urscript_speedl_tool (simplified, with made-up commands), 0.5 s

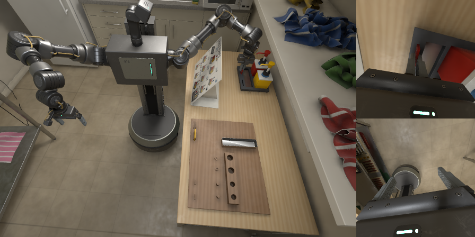R -539 794 483, 0 100 0, -100 0 3, 110. L 506 899 1044, 0 100 0, 100 0 -7, 5. Base. Camera 949, 2 84 55, 100 -2 0

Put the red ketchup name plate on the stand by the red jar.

right: speedl(in_tool([0.000, 0.000, 0.000, 0.00, 0.00, 0.00]), a=5)
right: rq_move(0)
left: speedl(in_tool([0.001, 0.001, 0.018, 0.00, 0.00, 0.00]), a=5)
left: rq_move(255)
set_base([0.000, 0.000, 0.000])
